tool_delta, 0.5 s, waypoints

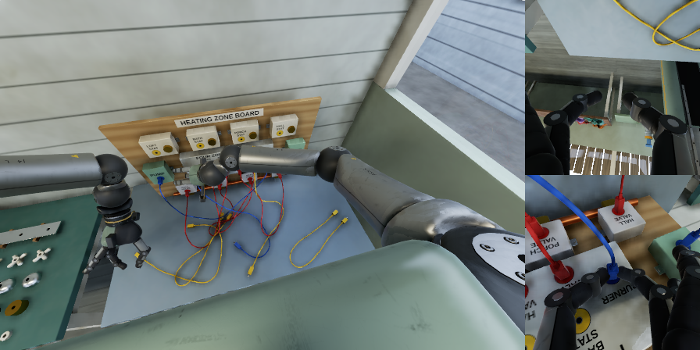R -268 581 425, -52 71 48, -85 -40 -34, 6, tips 0 -12 142, 23 78 145, 0 12 146, -23 80 145. L -402 593 101, -1 80 -60, 99 9 11, 25, tips 0 22 145, 23 -102 129, 0 -21 147, -23 -101 131. Base. Camera 775, 0 80 60, 100 0 0

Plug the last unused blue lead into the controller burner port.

R502500499499500499504t500497500i500500500m500502500r500500500 L500501500500500500499t500500500i500500500m500500500r500497497 B500500500
